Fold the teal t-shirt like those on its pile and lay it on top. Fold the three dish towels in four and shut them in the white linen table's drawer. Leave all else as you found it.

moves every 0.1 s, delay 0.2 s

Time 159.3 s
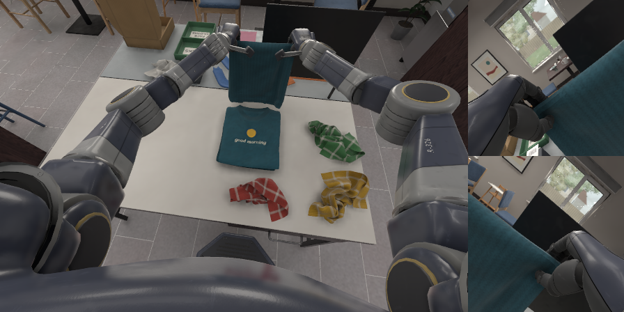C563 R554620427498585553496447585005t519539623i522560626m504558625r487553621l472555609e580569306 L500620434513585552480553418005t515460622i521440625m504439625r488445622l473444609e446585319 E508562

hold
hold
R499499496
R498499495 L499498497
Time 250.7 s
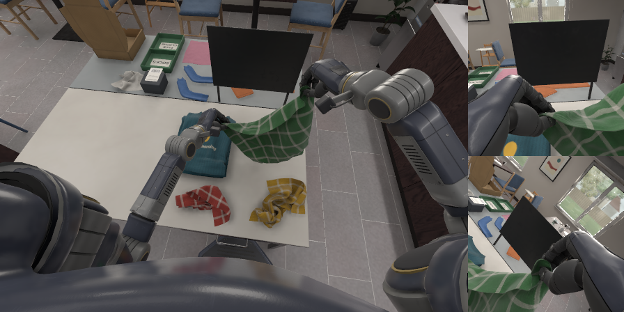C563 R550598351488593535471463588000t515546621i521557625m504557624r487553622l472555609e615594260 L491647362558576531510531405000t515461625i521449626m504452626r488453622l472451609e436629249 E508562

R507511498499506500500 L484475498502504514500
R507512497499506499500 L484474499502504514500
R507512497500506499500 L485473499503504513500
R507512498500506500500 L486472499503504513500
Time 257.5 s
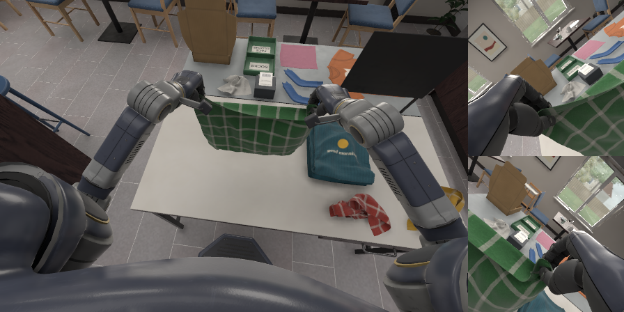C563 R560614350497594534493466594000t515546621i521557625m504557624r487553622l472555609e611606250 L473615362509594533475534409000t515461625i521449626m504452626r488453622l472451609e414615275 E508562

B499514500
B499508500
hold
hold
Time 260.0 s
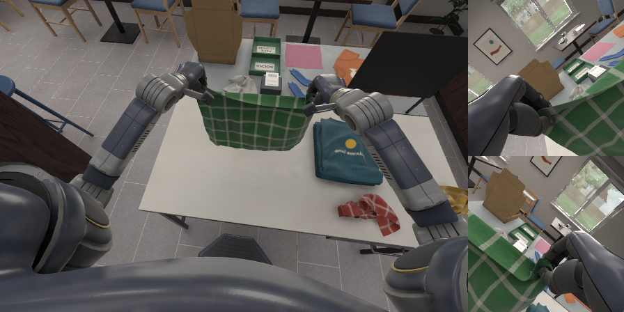C563 R561616364497592540493460591000t515546621i521557625m504557624r487553622l472555609e607605257 L473616375511592539475540412000t516461625i521448626m504452626r488453622l472451609e412614280 E508562

R504507529506500500500 L502507528506499499500e506497512
R505507528506500501500 L502507529506500498500
R505508528505500501500 L502509528505500498500
R504509528505500500500 L502509528505500499500
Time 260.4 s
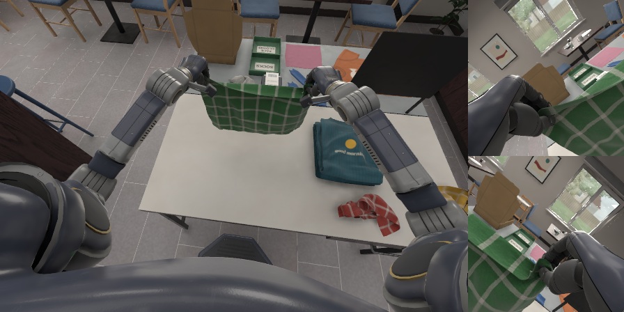C563 R563619378496588547492453588000t515546621i521557625m504557624r487553622l472555609e605604264 L474619389512588545477547415000t516461625i521448626m504452626r488453622l472451609e414612286 E508562

R505510529505500500500 L502510529505500499500
R505512530505500500500 L503512530505499499500
R505514531505501500500 L503514531504499499500
R505516532504501500500 L504517532504500499500
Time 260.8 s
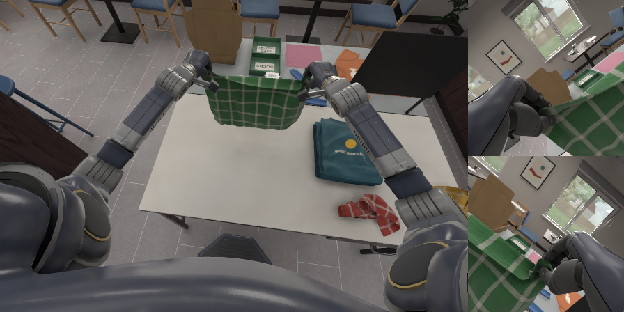C563 R564623391495585553493447585000t515546621i521557625m504557624r487553622l472555609e601604270 L476623402514585551477553418000t516461625i521448626m504452626r488453622l472451609e417610291 E508562

R505518530504500500500 L503518530504500499500
R505519525504500500500 L502520525504500499500
R503519516504500500500 L501520517504500499500
R502520507 L501520507
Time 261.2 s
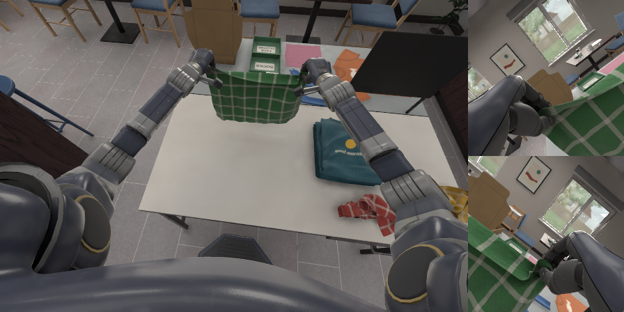C563 R566630405495582557493442581000t515546621i521557625m504557624r487553622l472555609e595602280 L478631416515582556478558421000t516461625i521448626m504452626r488453622l472451609e425607299 E508562

R500522493 L499521492
R498521481499501500500 L497522481499499500500
R497521473497501500500 L495522474497499501500
R497520471496500500500 L495520472496500501500
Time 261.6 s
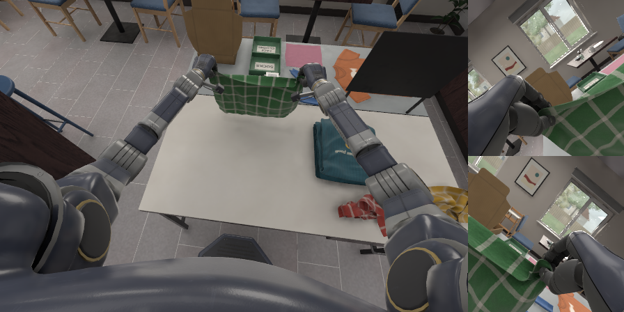C563 R566640409495580560493440579000t515546621i521557625m504557624r487553622l472555609e589605281 L478640420516580558479560423000t516461625i521448626m504452626r488453622l472451609e431610299 E508562

R497520472495500499500 L496520472496500501500
R497519474495500499500 L497519473495500502500
R496518474495500500500m500497499 L497518474495500502500e490505486
R496517473495500500500e504506483 L496517473495500501500e490505485
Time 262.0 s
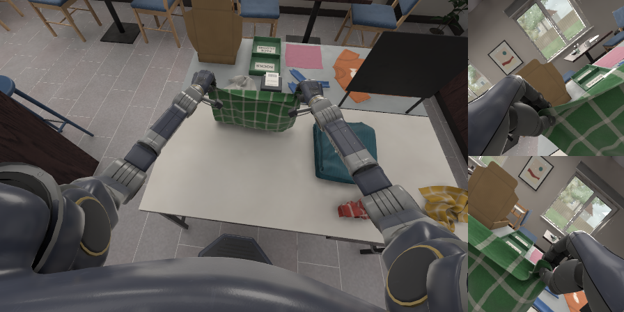C563 R565649398496583555493444583000t515546621i521557625m504557624r487553622l472555609e589612272 L476650409515583554479556420000t516461625i521448626m504452626r488453622l472451609e429617290 E508562

R496516472495500500500 L496516472495500501500e494507482
R496515472495500500500i499489496 L496515471495501501500e496507482
R496516471495500499500 L496515472495501502500e496507481
R497515471495500499500 L496515472495500502500e498507481
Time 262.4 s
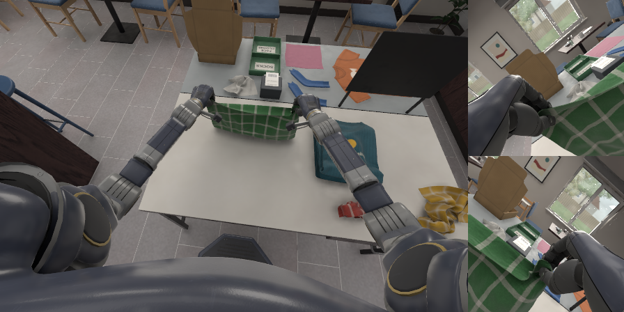C563 R564657386496587549493451587000t515546621i521557625m504557624r487553622l472555609e590616263 L475658397513587548478549416000t516461625i521448626m504452626r488453622l472451609e426620281 E508562

R497515472495500500500t502512495 L496515472495500501500
R497515473494500500500 L496515472495500501500
R496515472495499499500 L496516472495500502500
R496515471495500499500 L496515472495500502500
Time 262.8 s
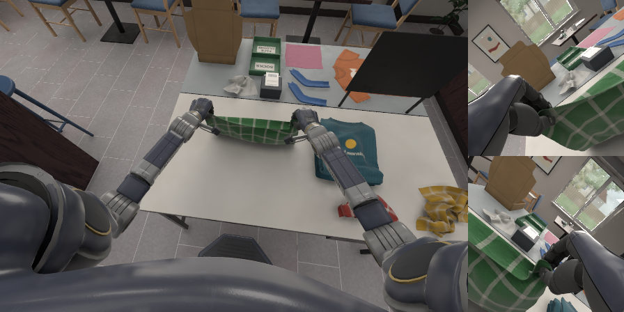C563 R562665374496590543493457590000t515546621i521557625m504557624r487553622l472555609e589620254 L474665385512590541476543413000t516461625i521448626m504452626r488453622l472451609e426624271 E508562

R496514471495500500500 L496514471495500501500
R497514471495500500500 L495514471495500501500
R497514471495500499500 L495514471495500502500e504503477
R496514471495500499500 L496514471495500502500
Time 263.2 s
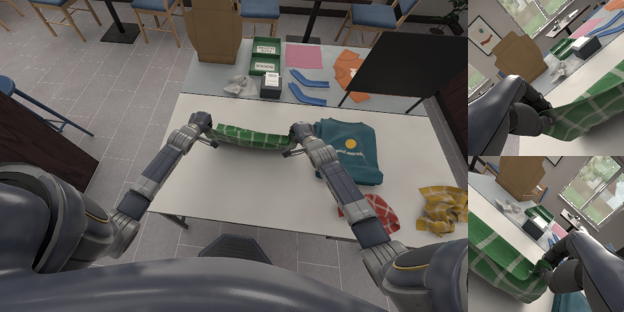C563 R560672361497593536492464593000t515547621i521558625m504557624r487553622l472555609e586623244 L472672373510593534476536410000t516460625i521448626m504452626r488453622l472451609e428627260 E508562

R496514471495500500500 L496514471495500501500
R496513471495500500500 L495513471495500501500e490497483
R496513471495500500500 L495513470495500501500e477493489
R496513471495500499500e506496485 L495513470495500501500e472490493
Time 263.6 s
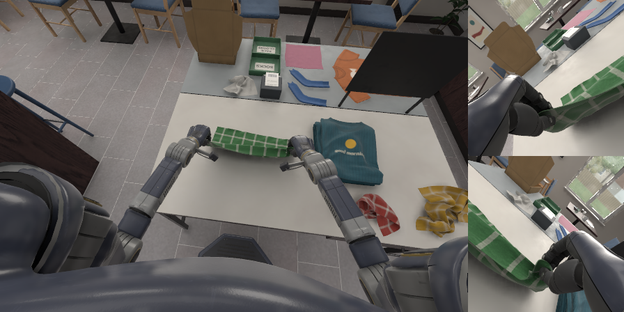C563 R559677351498595530492470595000t515547621i521558625m504557624r487553622l472555609e582625234 L471678362508596528475529408000t516460625i521448626m504452626r488453622l472451609e431628250 E508562

R497510476495500499500e511494490 L496510476496500501500e476491496
R498507483e511494495 L497507483497500501500e483493499
R500503491498500500500e508496498 L498504491e490496501
Re503498500 Le496498501
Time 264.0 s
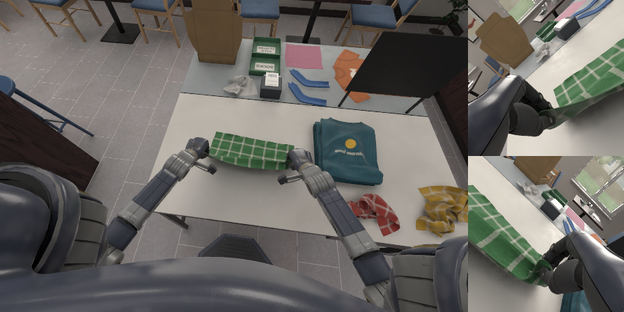C563 R558684337499597522492478597000t515547621i521558625m504557624r487553622l472555609e584624227 L469684348506597521475522406000t516460625i521448626m504452626r488453622l472451609e421625246 E508562

hold
R500500499
hold
L499499498
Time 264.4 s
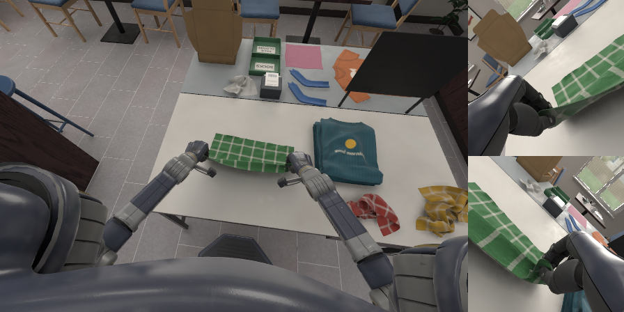C563 R557685335498598521492479597000t515547621i521558625m504557624r487553622l472555609e586623227 L469685346506598520475521405000t516460625i521448626m504452626r488453622l472451609e418624246 E508562

hold
hold
hold
hold
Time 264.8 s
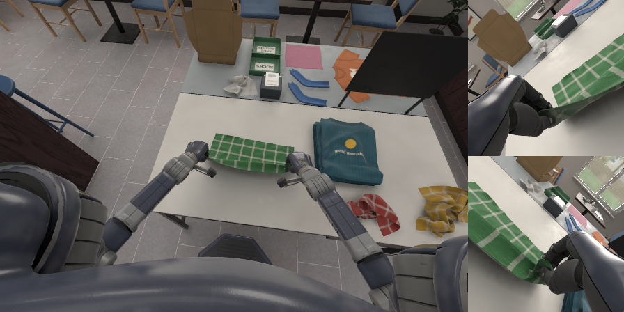C563 R557685335499598521492479598000t515547621i521558625m504557624r487553622l472555609e586623227 L469685346506598520475521405000t516460625i521448626m504452626r488453622l472451609e418624246 E508562

hold
Re503504500 Le498504501
Re504507499 Le497507501
R500498499e504508499 Le496508501
Re504508499 Le496509501
Re504510499 L500498499e496510501
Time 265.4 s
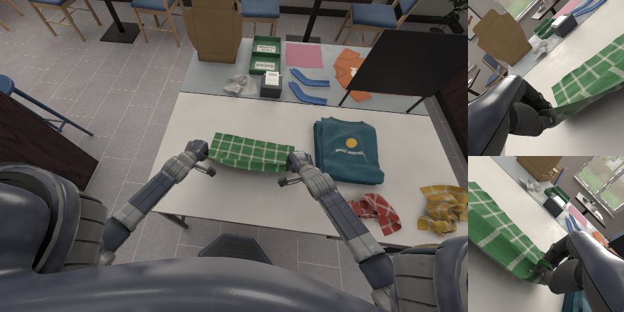C563 R557682335498598521492479598000t515547621i521558625m504557624r487553622l472555609e587622227 L469682346506598520475521405000t516460625i521448626m504452626r488453622l472451609e418623246 E508562

Re504511499 Le496512501
Re505513499 Le496513501
Re505514500 Le495515502
Re505515500 Le495516502
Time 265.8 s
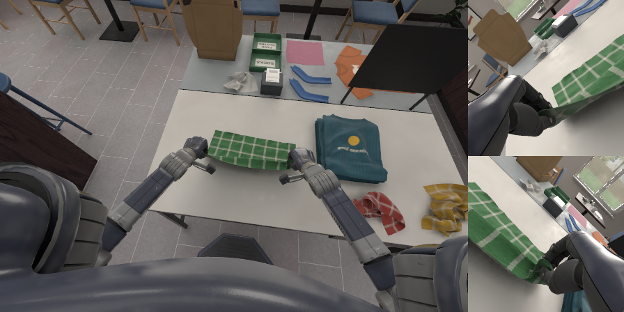C563 R557677335498598521492479597000t515547621i521558625m504557624r487553622l472555609e588621226 L469677346506598520475521405000t516460625i521448626m504452626r488453622l472451609e416622246 E508562

Re505516500 Le496517502
Re505517501 Le496518502
Re505518501 Le496518503
Re505518502 Le497519503
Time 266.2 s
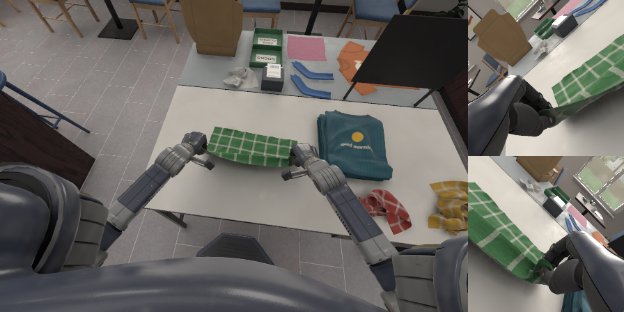C563 R557668335498598521492479597000t515547621i521558625m504557624r487553622l472555609e590619226 L469669346506598520475521405000t516460625i521448626m504452626r488453622l472451609e414620247 E508562

Re504518502 Le498519503
Re504518502 Le498519504
Re504518503 Le498519504
Re503519503 Le499520504
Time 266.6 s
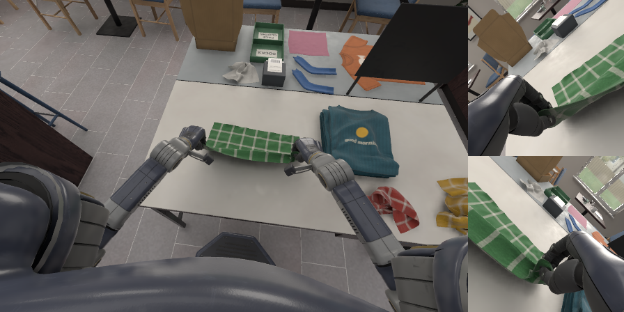C563 R557660335499598521492479597000t515547621i521558625m504557624r487553622l472555609e592619227 L469661346506598520475521405000t516460625i521448626m504452626r488453622l472451609e413621248 E508562

Re503519504 Le500520505
Re503519504 Le500520506
Re503519505 Le500520506
Re503519506 Le501521506
